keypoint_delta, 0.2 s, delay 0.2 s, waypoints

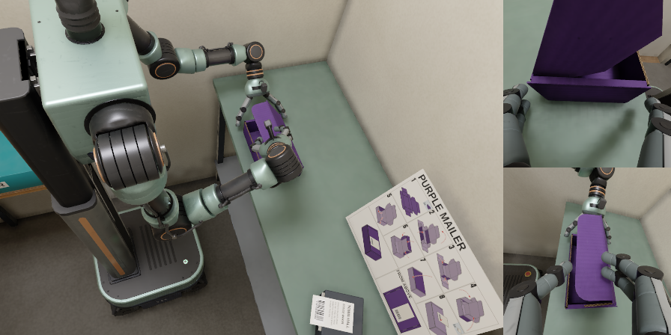R 143 930 648, -5 64 77, 90 -30 31, 40, tips 0 -30 145, 12 28 147, -12 27 146. L 142 1097 835, 21 68 -70, -96 -1 -30, 126, tips 0 87 138, 12 -85 140, -12 -86 140. Base. Camera 1136, 8 86 50, 100 -10 0

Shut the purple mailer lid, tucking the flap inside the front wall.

R499500501496500498505499500t500500500i500501500m500500500 L501515491509475480508474483t500500500i500500500m500500500 B500500500
